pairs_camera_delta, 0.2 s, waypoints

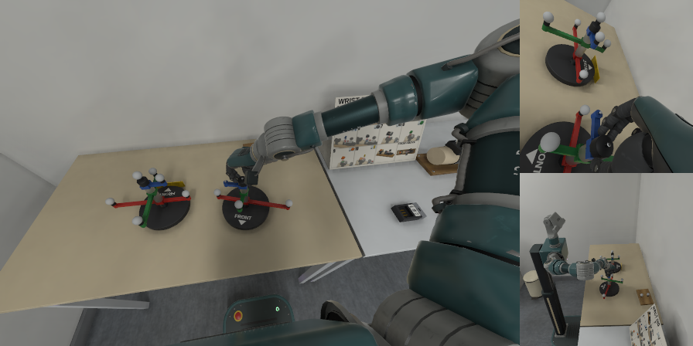R -53 22 548, 1 61 79, -89 -35 28, 29, tips 15 24 124, 24 68 125, 6 68 125, -10 40 66, -22 39 59. Base. Head -8 52. Camera 631, 0 -61 -79

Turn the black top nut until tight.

position x=+1 y=+1 z=+1 rotation rx=-0.1 ry=+7.3 rz=+9.5 grip=-19 thumb thumb_x=+0 thumb_y=+4 thumb_z=+0 index index_x=+0 index_y=-5 index_z=+0 middle middle_x=+0 middle_y=-5 middle_z=+0 ring ring_x=+0 ring_y=+0 ring_z=-1 little little_x=+0 little_y=+0 little_z=+0 | base forward=+0 left=+0 turn_left=+0.0 | head pan=+0.1 tilt=+0.0
